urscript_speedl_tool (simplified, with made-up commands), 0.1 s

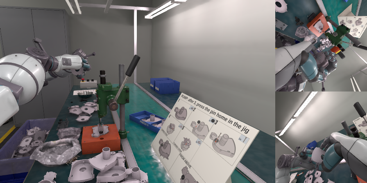R -318 94 945, -11 34 94, 99 -7 14, 59, tips 21 18 153, 30 97 154, 6 98 154. L -324 81 959, 11 -35 -93, -11 -94 34, 20, tips 24 -29 134, 25 -85 136, 9 -56 79. Base. Camera 1231, 0 23 97, 100 -1 0

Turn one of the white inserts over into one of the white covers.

right: speedl(in_tool([0.000, 0.000, 0.000, 0.00, 0.00, 0.00]), a=5)
right: rq_move(160)
right: set_thumb([0.000, 0.000, 0.000])
right: set_index([0.000, 0.000, 0.000])
right: set_middle([0.000, 0.000, 0.000])
left: speedl(in_tool([0.000, 0.000, 0.000, 0.00, 0.00, 0.00]), a=5)
left: rq_move(243)
left: set_thumb([-0.012, 0.070, 0.024])
left: set_index([-0.014, -0.073, 0.027])
left: set_middle([0.000, 0.000, 0.000])
set_base([0.000, 0.000, 0.00])
